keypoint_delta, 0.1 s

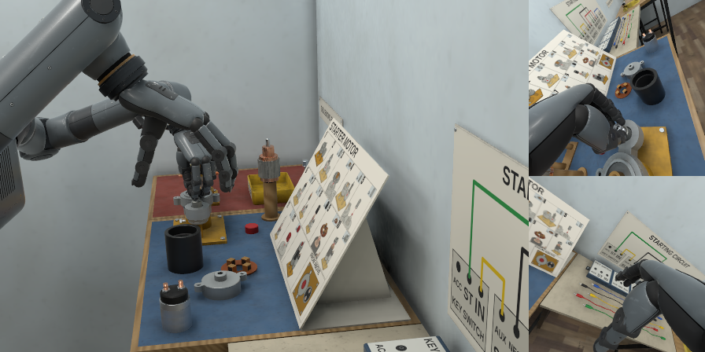R -119 275 869, 0 100 0, 100 0 -6, 96, tips 17 -13 122, 29 106 124, 6 107 125, -18 107 121. L -176 495 1451, -2 100 -2, -61 1 79, 7, tips 17 -34 123, 24 -57 125, 6 -57 124, -13 -41 60. Base. Camera 1461, -1 31 95, 100 5 0

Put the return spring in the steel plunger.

R500500500 L500500500505499495496499506t501495499i500504498m500501500r500500500
